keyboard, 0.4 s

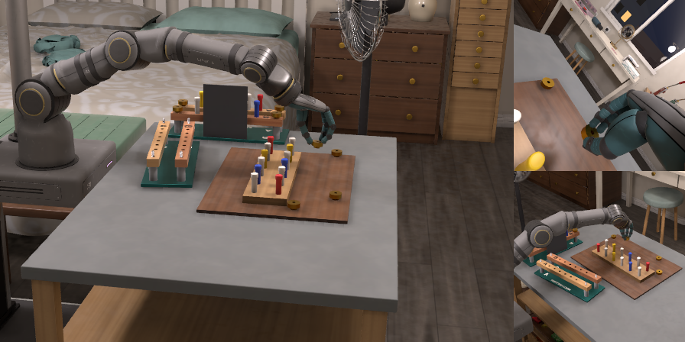R 143 572 1794, 15 99 2, 98 -15 14, 15, tips 12 25 104, 18 52 105, 3 54 105. Base. Camera 662, 1 34 94, 100 -2 0

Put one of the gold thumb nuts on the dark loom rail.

> a55 r3 w34 q16 x15 thumb 0 -2 1 index 0 1 0 middle 0 1 0
